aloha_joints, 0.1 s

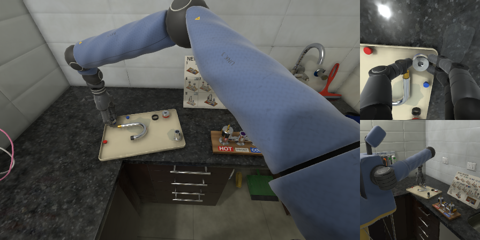R joints 104 -12 -115 70 -68 22 168, 776 302 36, 0 1 -100, 99 10 0, 35, tips 0 -30 177, 15 28 179, -15 27 179. Torso joints 659. Base. Head -6 44. Camera 139 -9 619, 71 -7 -70, -10 -99 0
[1.818, -0.217, -1.999, 1.223, -1.182, 0.385, 2.935, 0.23, 0.000, -0.030, 0.177, 0.015, 0.028, 0.179, -0.015, 0.027, 0.179, 0.659, 0.000, 0.000, 0.000, -0.102, 0.766]

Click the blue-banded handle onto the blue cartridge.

[1.818, -0.217, -2.000, 1.222, -1.182, 0.385, 2.935, 0.11, 0.000, -0.010, 0.171, 0.015, 0.013, 0.174, -0.015, 0.015, 0.175, 0.659, 0.000, 0.000, 0.000, -0.100, 0.766]
